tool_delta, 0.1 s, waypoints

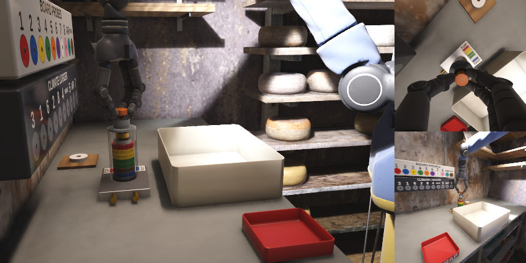R -191 157 867, 0 100 0, 57 0 82, 21, tips 0 -21 177, 15 21 178, -15 22 178. Base. Camera 1222, 0 24 97, 100 1 0

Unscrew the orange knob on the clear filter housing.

R500501500500500472486t500513496i500492498m500492498 B500500500
